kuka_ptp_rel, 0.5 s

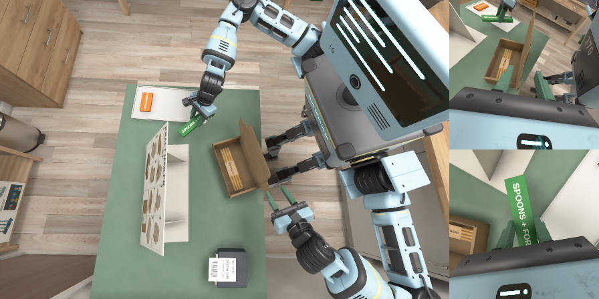R joints 135 42 -118 106 -97 52 39, 571 -172 947, 38 20 -90, 49 -87 1, 39. L joints 127 84 -90 129 -41 56 -49, 373 210 1092, 6 -84 -55, -100 -8 2, 44. Torso joints 415. Base. Camera 586 209 1770, -12 -26 -96, -97 25 5

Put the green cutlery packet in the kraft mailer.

R: PTP_REL {A1 -2.18, A2 -5.60, A3 5.30, A4 -1.02, A5 7.83, A6 -0.26, A7 -18.35}
R: GRIP(37.0)
